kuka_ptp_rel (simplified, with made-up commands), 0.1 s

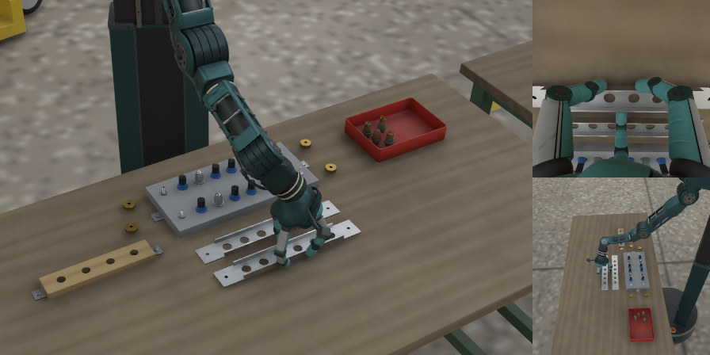R joints -24 36 42 40 -63 103, 516 265 18, -1 0 -100, -5 -100 0, 53, tips 0 -33 151, 28 16 151, -34 20 152. Torso joints 813. Base. Camera 1784 60 1229, -77 9 -63, 8 100 4

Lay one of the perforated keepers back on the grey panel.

PTP_REL {A1 0.04, A2 -1.72, A3 6.18, A4 -1.16, A5 -3.50, A6 2.99}
GRIP(38.5)
